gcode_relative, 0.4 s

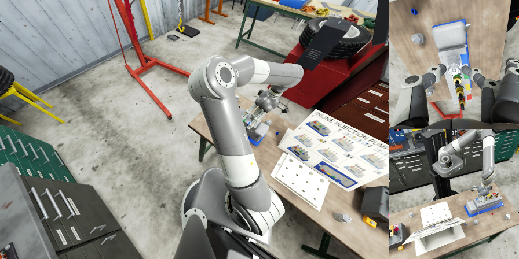R 553 -14 188, 0 0 -100, -82 57 0, 36, tips 0 -31 176, 30 117 163, 0 28 178, -30 115 165. Base. Camera 2 180 819, 46 17 -87, 35 -94 0

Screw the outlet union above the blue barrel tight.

G91 G1 X-0.1 Y-0.1 Z6.5 A0.0 B0.0 C19.3 S36.3
M100 (index) 0.0 1.9 -1.9
M100 (ring) 0.0 3.5 -2.8
